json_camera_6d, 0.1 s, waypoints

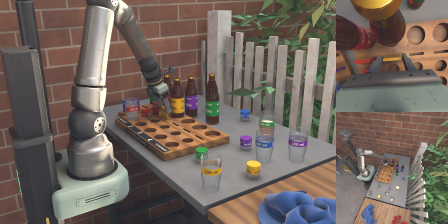R -14 -16 1459, 30 84 45, 49 27 -83, 57. Base. Camera 522, -3 -95 -32
{"arm": {"position": [-0.014, -0.016, 1.459], "rotation": [0.818, -0.466, 0.337, 0.492, 0.265, -0.829], "gripper": 0.057}, "base": [0.000, 0.000, 0.000]}

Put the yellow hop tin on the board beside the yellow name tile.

{"arm": {"position": [-0.005, -0.036, 1.427], "rotation": [0.818, -0.466, 0.337, 0.493, 0.265, -0.829], "gripper": 0.057}, "base": [0.000, 0.000, 0.000]}
